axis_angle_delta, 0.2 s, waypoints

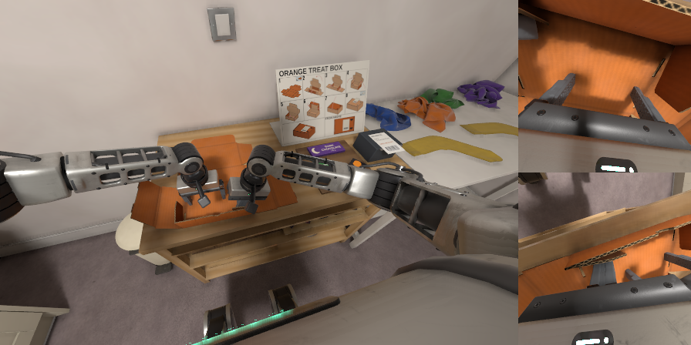R 390 -31 24, 2 33 -94, 4 94 33, 0. L 457 70 15, 9 0 -100, 4 100 0, 100. Base. Head -15 50. Camera 112 -20 517, 62 -17 -76, -26 -97 0

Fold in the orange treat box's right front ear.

right position: 1.9 -2.1 -0.1; rotation: 0.09 0.99 0.07 0.2; gripper: 0.0
left position: -0.1 0.0 -1.5; gripper: 10.0
base: 0.0 0.0 0.0
